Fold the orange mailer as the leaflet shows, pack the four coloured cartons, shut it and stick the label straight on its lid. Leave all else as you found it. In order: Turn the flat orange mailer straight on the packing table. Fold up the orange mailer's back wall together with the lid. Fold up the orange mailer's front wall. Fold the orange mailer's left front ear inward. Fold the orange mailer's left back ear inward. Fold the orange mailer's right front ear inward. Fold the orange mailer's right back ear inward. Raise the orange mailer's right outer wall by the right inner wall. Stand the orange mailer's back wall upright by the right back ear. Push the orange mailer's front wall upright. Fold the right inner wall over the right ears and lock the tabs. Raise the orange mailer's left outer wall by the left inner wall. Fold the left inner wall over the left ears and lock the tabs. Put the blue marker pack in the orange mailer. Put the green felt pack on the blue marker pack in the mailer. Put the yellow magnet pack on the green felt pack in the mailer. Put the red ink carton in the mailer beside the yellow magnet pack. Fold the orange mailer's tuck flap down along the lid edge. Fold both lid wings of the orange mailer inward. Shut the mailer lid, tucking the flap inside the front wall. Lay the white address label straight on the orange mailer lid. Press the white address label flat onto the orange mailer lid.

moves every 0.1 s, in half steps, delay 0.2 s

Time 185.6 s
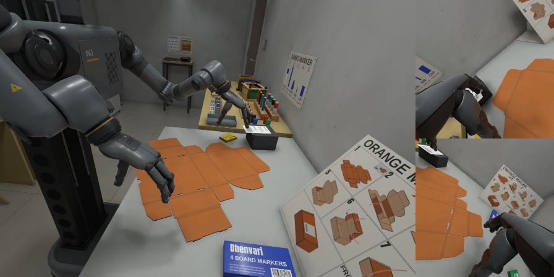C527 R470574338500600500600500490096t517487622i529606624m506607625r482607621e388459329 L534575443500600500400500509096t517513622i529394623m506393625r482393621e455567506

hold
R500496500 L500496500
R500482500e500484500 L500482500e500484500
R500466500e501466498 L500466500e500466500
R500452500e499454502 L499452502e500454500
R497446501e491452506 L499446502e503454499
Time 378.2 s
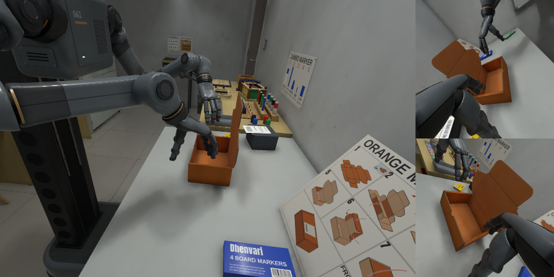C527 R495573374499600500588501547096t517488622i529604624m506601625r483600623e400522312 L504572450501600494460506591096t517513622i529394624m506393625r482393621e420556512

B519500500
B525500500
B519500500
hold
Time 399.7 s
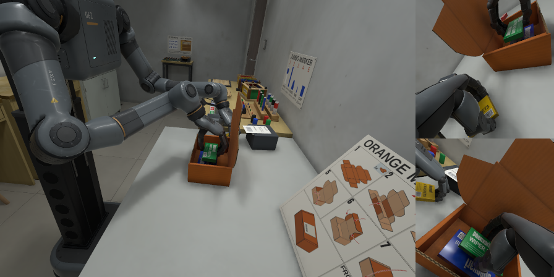C527 R511590408499600499599501490045t517514624i526575625m506576624r485575621e427550343 L531602460500600500438500578046t516485623i526423625m506423624r485425622e433556507

R500518500
R501504498501500498500
hold
hold
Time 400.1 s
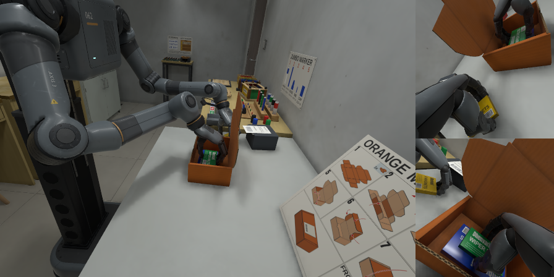C527 R511596408500600500600500490045t517514624i526575625m506576624r485575621e425551343 L531602460500600500438500578046t516485623i526423625m506423624r485425622e433556507

R500502500t501509499i500496500m500497500r500499500 L500466500
R500500500t500503500i500499500m500499500 L500430500
R498490499t500499500i500501500m500501500r500501500 L501410498
R498474499t500499500i500501500m500501500r500501500 L503416499
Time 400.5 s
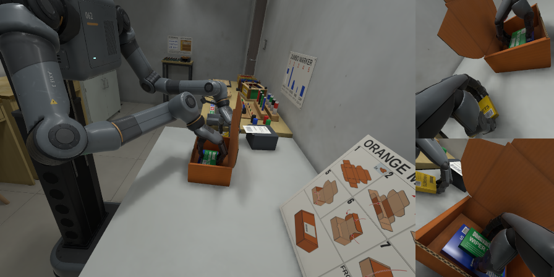C527 R512596408500600500599500490045t517514624i526576625m506576624r485575621e425551343 L531597460500600500438500578046t516485623i526423625m506423624r485425622e433556508

R498448499t500498500i500502500m500502500r500502500 L518426505500498500500
R497428501t500498500i500502500m500503500r500503500 L537444510500492500500t502489499r500503499
R492422494t500495500i501507500m500507500r499507500 L566468520500486500500
R486430481t500497500r499507500e504484479 L588488527500480500500
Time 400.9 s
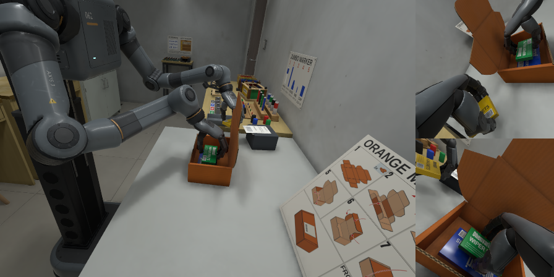C527 R511586407500600500599500490050t517511624i526578625m506578625r485577621e426550342 L535579461500600500436500577046t517485623i526423625m506423624r485425622e440552510

R473452453 L592496527500478500500
R460474426i500502500m500502500 L576498526500478500500
R456488406r500501500 L522498522501478498500
R464494399t500501500 L463498516499476497500
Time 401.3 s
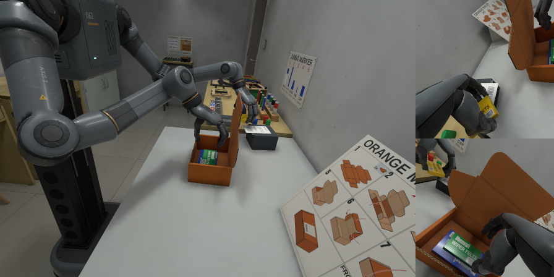C527 R507576401500600500599500490059t517508624i527584625m506584625r484584621e425548337 L551578466499600500426499568046t517485623i526423625m506424624r485426621e449547507

R476498395499504502500 L417500512499476497500e417552512
R487500393 L397500511501478498500e404554511
R494504390500506500500 L391500505500478500500
R496504387500506500500e443448460 L391500495499478502500
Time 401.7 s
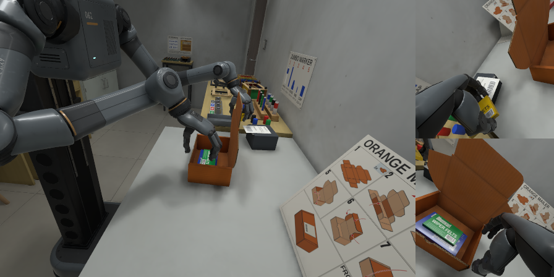C527 R501575379500600500599500488059t517509624i527584625m506584625r484584621e409541324 L542577470500600500416501554046t517485623i526423625m506424624r485426621e442551508

R499504389498506499500e453448466 L396500479502478501500
R505504391 L401500465502478501500
R522504397500504500500 L423500442499478502500
R540504399499506502500 L448502420499478502500
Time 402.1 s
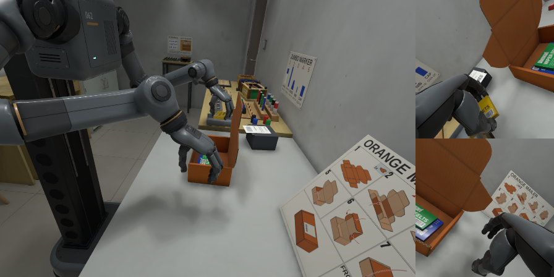C527 R500576354500600500599500485059t517509624i527584625m506584625r484584621e397530315 L520578468501600500408501539046t517485623i526423625m506424624r485426621e421560508

R554506401499506502500 L470502401501478503500e504506464
R560506403500506500500 L481502391502478501500e533498479
R559504404498506499500 L486500390500478500500e554492488
R559504404498506499500 L487500393499480502500e568486488
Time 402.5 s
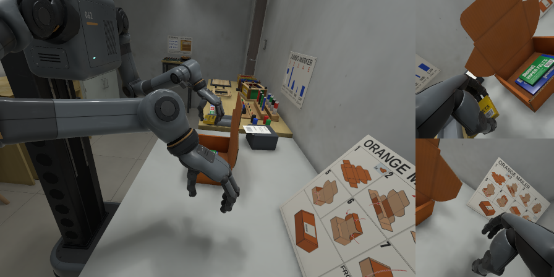C527 R509577333499600501598501481059t517509624i527584625m506584625r484584621e397524312 L509578450500600500403500523046t517485623i526423625m506424624r485426621e414563500

R557504406498506499500 L497500400499486502500e574482479
R557504403498506499500 L508502405500492500500e577478474
R557506403 L516502410498496499500e580472474
R557508406500504500500 L521506421t500488499m500502500r500501500e576466476
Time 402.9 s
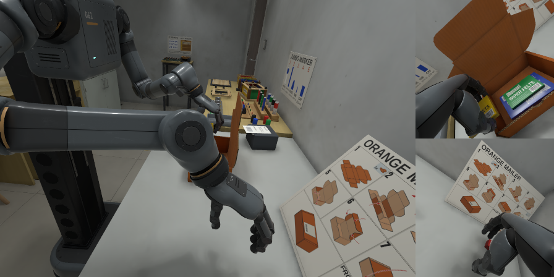C527 R522578313500600500597501477059t517509624i527584625m506584625r484584621e406522312 L508578428500600501401500510046t517485623i526423625m506424624r485426621e427560497

R549522419500506500500 L518520440e563466489
R538532439 L514538461e548472500
R519526467 L508552484499500502500e520486506
L504556498e499500504
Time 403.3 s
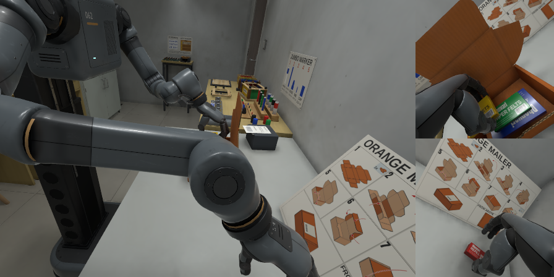C527 R533581294499600501596501474059t517509624i527584625m506584625r484584621e420522314 L512581412500600501400500509046t517485624i526423625m506423624r485425621e443553492

L499548502
L497534501
L498516499
hold
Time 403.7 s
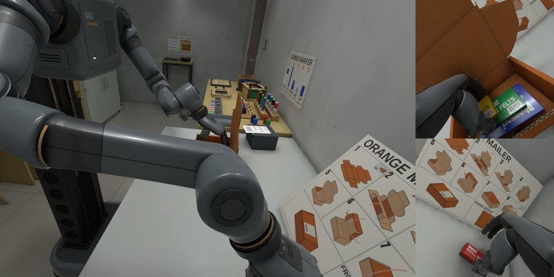C527 R534583291500600500596501474059t517509624i527584625m506584625r484584621e424524316 L513592411500600500400500509046t517485624i526423625m506423624r485425621e445552493

hold
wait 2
R501500498
R503500499
hold
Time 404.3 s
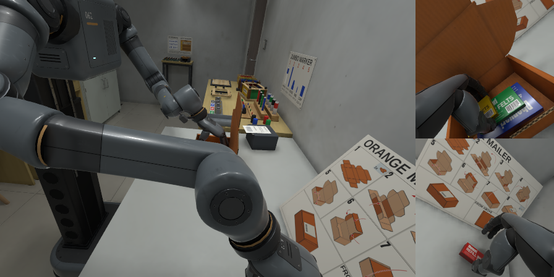C527 R534583291500600500596500474059t517509624i527584625m506584625r484584621e424524316 L513593411500600500400500509045t516485624i526423625m506423624r485425621e444553493

hold
hold
L500500500
hold
hold
hold
L500500500
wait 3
R501528496500502500500t500503500i500497500m500497500r500497500 Lt501492499i500504500m500502500
R502554494t500504500i500495500m500495500r500495500 L500498500t500498500i500501500m500501500r500501500
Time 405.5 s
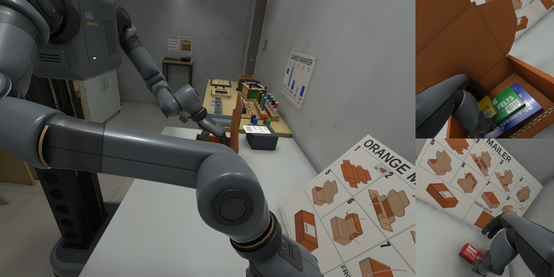C527 R535583291500600500596500474059t517509624i527584625m506584625r484584621e424524316 L513592411500600500400500509045t516485624i526423625m506423624r485425621e444553493

R502562494500502500500t500504500m500495500 L500492500t500501500i500499500m500499500r500499500
R502552497t500504500i500495500m500495500r500495500 L502478501t500501500i500499500m500498500r500498500
R500544500t500504500i500495500m500495500r500495500 L499454502t500502500i500498500m500498500r500497500
R500536500t500504500i500495500m500495500r500495500 L495432504t500502500i500498500m500497500r500497500
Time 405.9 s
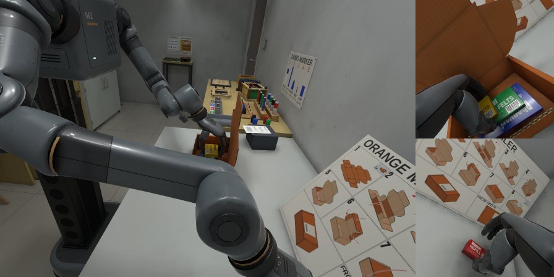C527 R535592290499600501596501472052t517512624i527580625m506580625r484580621e426527319 L513592411500600500400500509047t516486624i526422625m506423625r485425622e444553493

R500524500t500504500i500495500m500495500r500495500 L491432518t500506500i501494500m500494500r499492500
R498514499t500504500i499495500m500495500r500496500 L486442539t500510500i501489500m500489500r499487500
Rt500504500i499494500m500495500r500496500 L477464567t500510500i501489500m500489500r499487500e481504557
R499500502t500505500i499494500m500495500r500496500 L471482591500502500500e466504581
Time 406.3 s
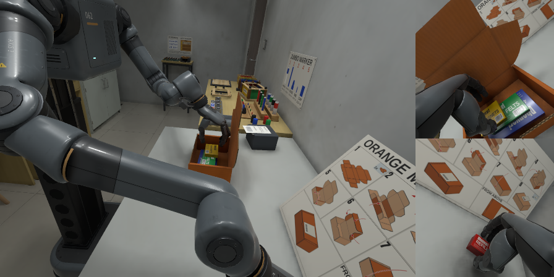C527 R535600290499600500596501472041t517516624i526575625m506574625r485575621e429530322 L512580412500600500400500509054t516489624i527419625m506419625r485420622e446552494

Rt500505500i499494500m500495500r500496500 L475494606500506500500e457500594
Rt500505500i499494500m500495500r500496500 L489498608500510500500
Rt500505500i499494500m500495500r500496500 L500500608502514501500
Rt500502500i500498500m500499500r500495500 L506502610502518501500
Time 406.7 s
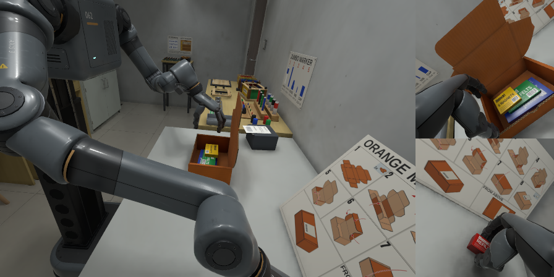C527 R535601290500600500596500472030t517522624i525567625m506568625r485570621e429530322 L507575430500600500401500511074t516499624i528408625m506408625r483408622e439552509

Rt501506499i500497499r501493500 L509500609500520500500
Rt501511498i500496498m500499499 L509500609500518500500
Rt501513497i500494498m500497499r500499500 L508500611502518501500
Rr500498499 L507500601502516501500
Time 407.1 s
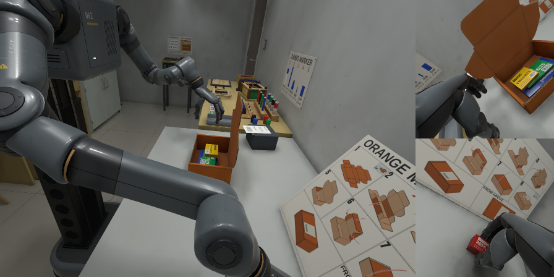C527 R535601290500600500596500472027t517522624i525565625m506566625r486565621e429530322 L508575453500600500403500523074t516499624i528408625m506408625r483408622e428547529

Rt500512497m500498499 L504498563500510500500
Ri499493498r500498499 L502500523
hold
hold
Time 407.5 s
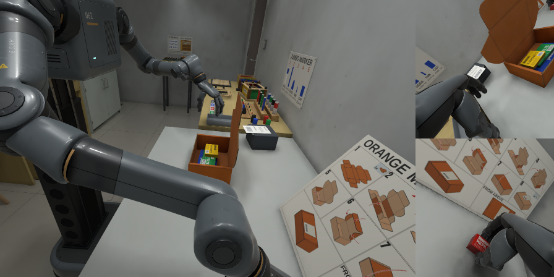C527 R535601290500600500596500472025t518523624i525565625m506566625r486564621e429530322 L509574473500600500406500534075t516499624i528408625m506408625r483408622e420538543

R500464500 L500500500
R499426502
R499408502
R496414507
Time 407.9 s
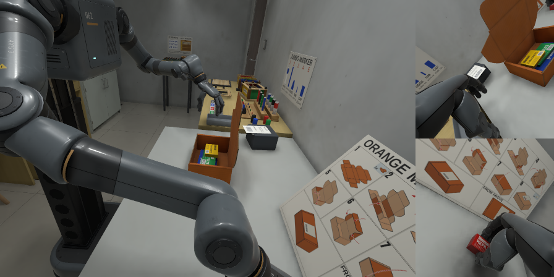C527 R535596290500600500596500472025t517523624i525565625m506566624r486565621e426528319 L509575473500600500406500534075t516499624i528408625m506408625r483408622e419538543

R486432524500498500500
R472454546
R457476572500496500500e442488479
R446490592500494500500
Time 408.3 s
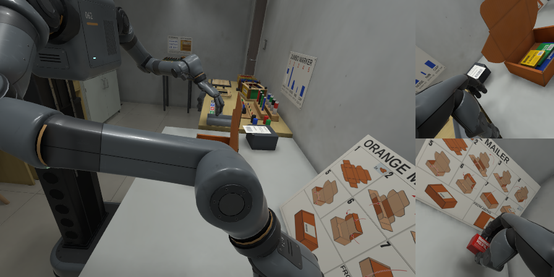C527 R534581292500600500596500472025t517523624i525565625m506566624r486565621e422524315 L509575473500600500406500534075t516499624i528408625m506408625r483408622e419538543

R442500598502492501500
R441502600502492501500
R441502600502494501500
R442500598500494500500
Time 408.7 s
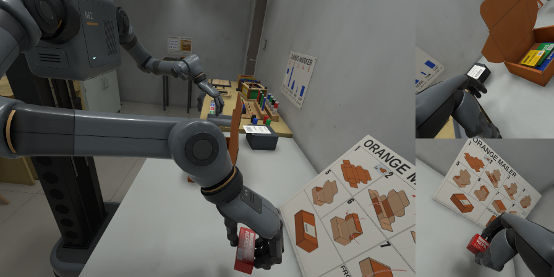C527 R523578310500600500597500476025t517523624i525565625m506566624r486565621e409522312 L509575473500600500406500534075t516499624i528408625m506408625r483408622e419538543

R441500600500492500500
R442500598502494501500
R445500601502494501500t499511498r500499500
R451502602502494501500e484516509
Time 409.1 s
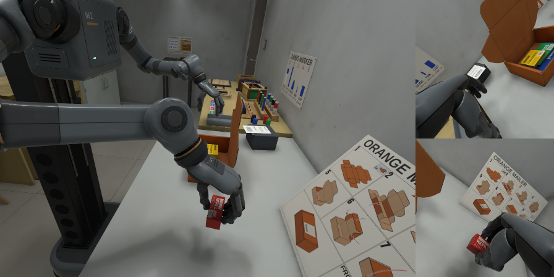C527 R511578331500600499598499481025t517523624i525565625m506566624r486565621e399524312 L509575473500600500406500534075t516499624i528408625m506408625r483408622e419538543

R466502605502492501500
R486500608500492500500
R498500612500494500500
R504500613502494501500t501511498i500494499r500497499
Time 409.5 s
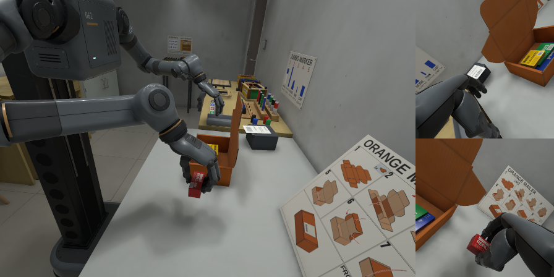C527 R500578353500600500599500485025t516523624i525565625m506566624r486566621e395528314 L509575473500600500406500534075t516499624i528408625m506408625r483408622e420538543

R512500609502494501500
R519498601502496501500
R529500594
R535502585
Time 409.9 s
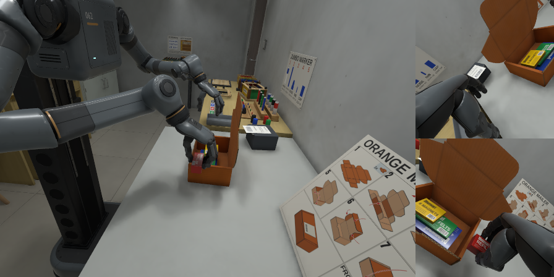C527 R501578377500600500599500490025t516523624i525565625m506566624r486565621e406539322 L509575473500600500406500534075t516499624i528408625m506408625r483408622e420538543

R534514568
R530528553e542514535
R517544528
R509556508
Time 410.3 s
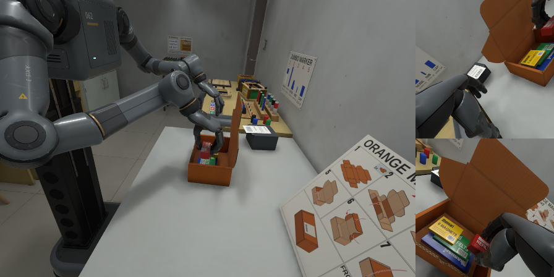C527 R508579395499600500600501491025t516523624i525565625m506566624r486565621e420547333 L509575473500600500406500534075t516499624i528408625m506408625r483408622e419538543

R501550498
R499536497
R500518500
R500506500
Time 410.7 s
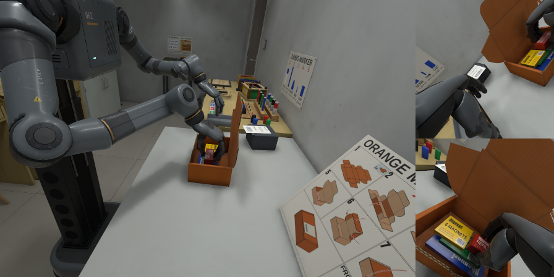C527 R510589399499600500600501491025t516523624i525565625m506566624r486565621e421548337 L509575473500600500406500534075t516499624i528408625m506408625r483408622e419538543

R500500500
hold
Rt501509499i500495499m500499500r500498499
Rt500503500i500498500r500499500
Rt500499500i500501500m500501500r500501500
Rt500499500i500501500m500501500r500502500
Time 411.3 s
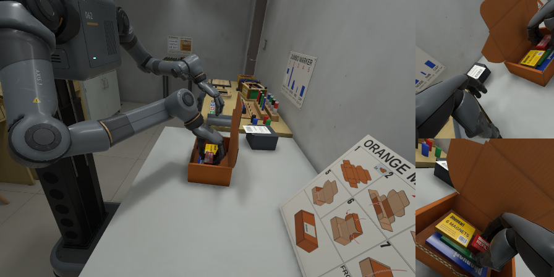C527 R510592399500600500600500491026t517523624i525565625m506566624r486565621e421549337 L509575473500600500406500534075t516499624i528408625m506408625r483408622e419538543

Rt500498500i500502500m500502500r500502500
Rt500498500i500503500m500503500r500503500
Rt500495500i501507500m500506500r499507500
Rt500491499i501513499m500511500r499512500
Rt500491499i501513499m500512500r499512500
Rt500495500
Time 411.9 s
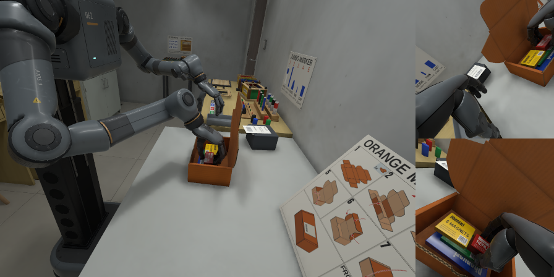C527 R510592399500600500600500491033t516519624i526569625m506570624r485569621e421549337 L509575473500600500406500534075t516499624i528408625m506408625r483408622e419538543

hold
Ri500501500r500502500
R500498500r500501500
R500488500
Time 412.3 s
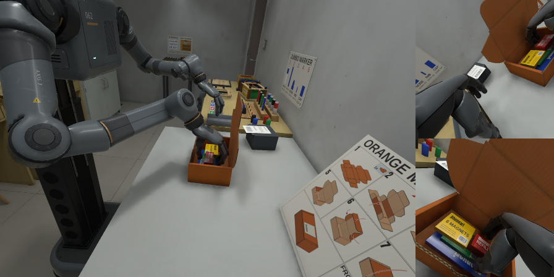C527 R510592399500600500600500491054t516511624i527582624m506581625r484581621e421549337 L509575473500600500406500534075t516499624i528408625m506408625r483408622e419538543

R498472499
R496448499
R493432496
R482436476
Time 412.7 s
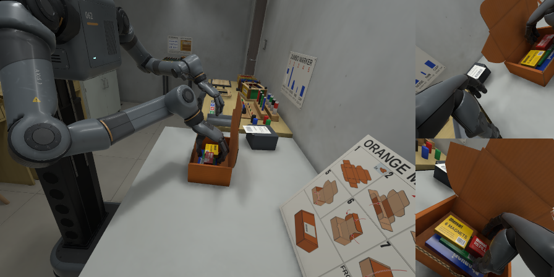C527 R510588399500600500600500491054t516512624i527582625m506582625r484582621e421549337 L509575473500600500406500534075t516499624i528408625m506408625r483408622e419538543

R470452451e471474457
R455474427
R452488417
R468496447
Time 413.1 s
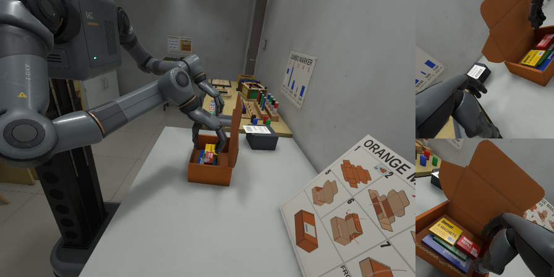C527 R505575392500600501600500491054t516512624i527582625m506582625r484582621e419545331 L509575474500600500406500534075t516499624i528408625m506408625r483408622e419538543

R489498483
R500502500497500501500
hold
hold
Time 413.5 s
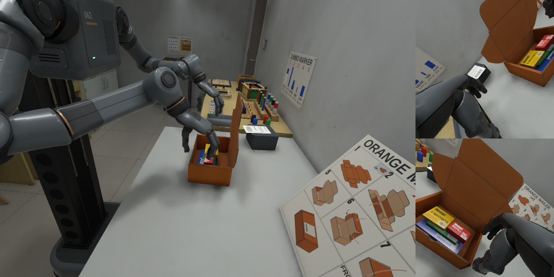C527 R500575382500600501600500491054t516512624i527582625m506582625r484582621e408540324 L509575473500600500406500534075t516499624i528408625m506408625r483408622e419538543

hold
hold
R500500500
R500500500
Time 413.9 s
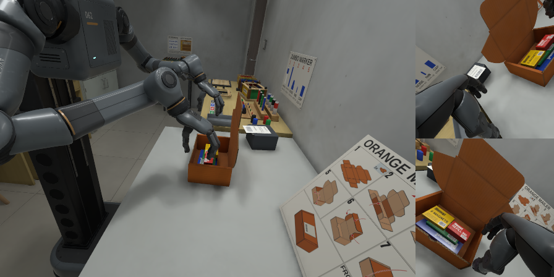C527 R500575382500600500600500491054t516512624i527582625m506582625r484582621e409540324 L509575473500600500406500534075t516499624i528408625m506408625r483408622e419538543

hold
hold
B499500500
B492500500
B481500500
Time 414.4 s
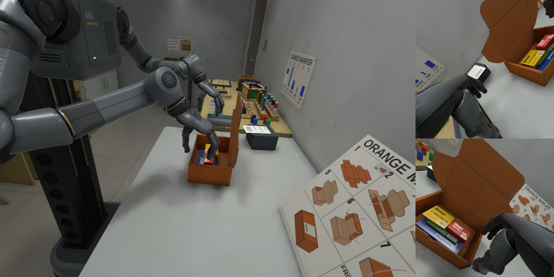C527 R500575382500600500600500491054t516512624i527582625m506582625r484582621e408540324 L509575473500600500406500534075t516499624i528408625m506408625r483408622e419538543

B476500500
B482500500
hold
hold
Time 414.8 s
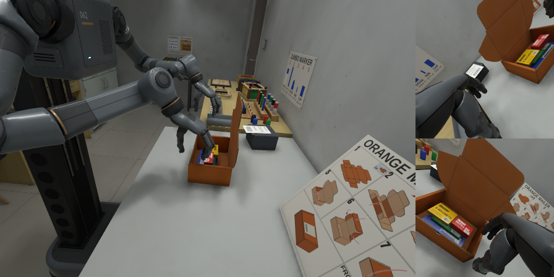C527 R494575382499600500600500491054t516512624i527582625m506582625r484582621e402540324 L503575474500600500406500534074t516499624i528408625m506408625r483408622e413538543

hold
hold
hold
hold
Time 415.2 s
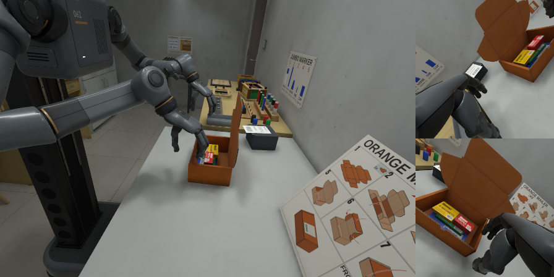C527 R493575382499600500600501491054t516512624i527582625m506582625r484582621e400540324 L502575474500600500406500534074t516499624i528408625m506408625r483408622e411538543

hold
hold
hold
hold
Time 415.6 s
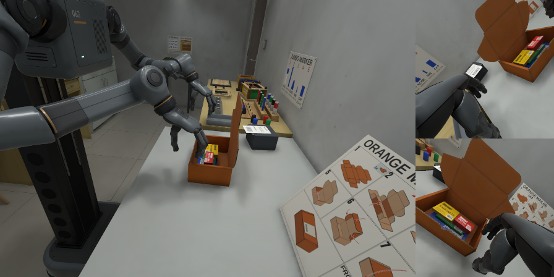C527 R491575382500600500600500491054t516512624i527582625m506582625r484582621e400540324 L501575474500600500406500534074t516499624i528408625m506408625r483408622e411538543

Lt507496501i500496499m500499500
Lt535477499i502482495m500490500r500495499
Lt555451486i503467487m500472499r498484498
Lt549429467i505459477m500452486r497469491
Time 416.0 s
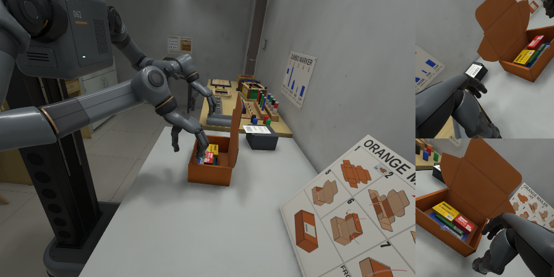C527 R491575382500600500600500491054t516512624i527582625m506582625r484582621e400540324 L501575474500600500406500534074t518499624i528407625m506408625r483408622e411538543

Lt514422454i503470479m500457482r496461483
Lt490443463i502482485m500469480r497471484
Li501492492r498484488
Lm500492493r499491491
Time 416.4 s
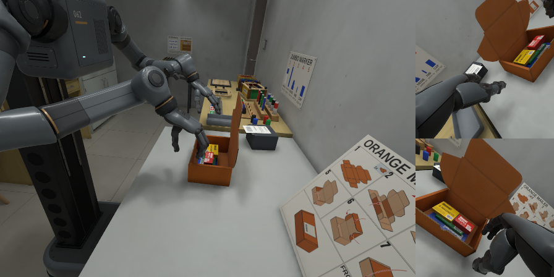C527 R492575382500600500600500491054t516512624i527582625m506582625r484582621e400540324 L501575474500600500406500534040t577417586i533363602m506358611r480371610e411538543

Ri500499500r500499500 Lt493495498r499493494
R517480492501498496500t500505500i500495500m500495500r500495500 L487504477497500491500t495497498r499495495
R540448479501494488500 L465508441493500478500i500501500
R556426470500492486500i500495500m500495500r500495500 L450510416488500471500
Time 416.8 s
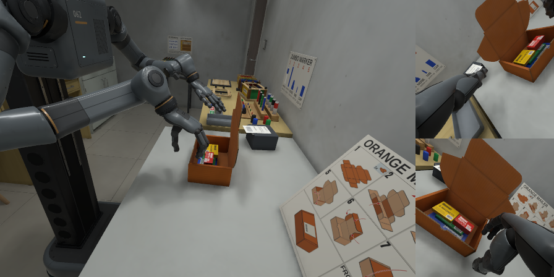C527 R492575382500600500600500491054t516512624i527582625m506582625r484582621e400540324 L501575474500600500406500534029t562399575i533360600m506347602r478358599e411538543

R561422469499490483500t500504500i500495500m500495500r500495500 L447510410488500468500i500497496r500501500
R564422468499490483500t500504500i500495500m500496500 L454510410488502468500r500501500
R564422468499492483500t500504500 L465508407488502471500r500501500
R563422470499492483500t501504499 L482506404491500475500r499495494
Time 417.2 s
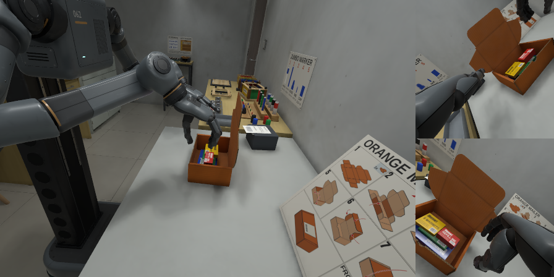C527 R503562377509600500599491496043t516517624i526576625m506576625r485576621e405536321 L493577458519598493408520533026t558397574i533362603m506347602r478359601e400547536

R563424470499490483500t500502500 L499502401492500480500r499494493e498542427
R569424476500492486500 L511498400493502481500e517534427
R574430486501496491500 L518496404493502481500e520530427
R577436503501498496500 L525498416492500483500r500501500e521524432
